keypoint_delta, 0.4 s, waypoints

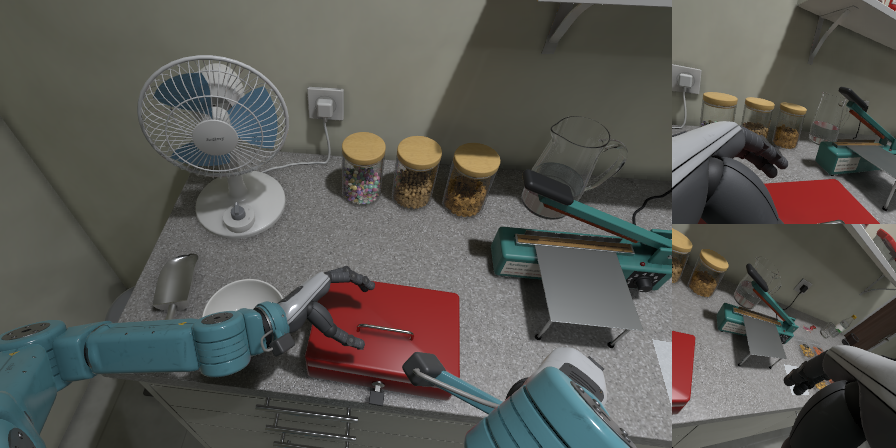R 185 449 128, 0 100 0, 79 0 61, 96, tips 15 -12 123, 21 106 124, 4 106 125. L 34 614 327, 84 54 -7, -17 14 -98, 81, tips 15 1 124, 21 -94 126, 4 -95 125. Camera 762, -1 77 64, 100 1 0

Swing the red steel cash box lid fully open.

R500500500 L510528501506494533494504465t500480500i500518500m500519500
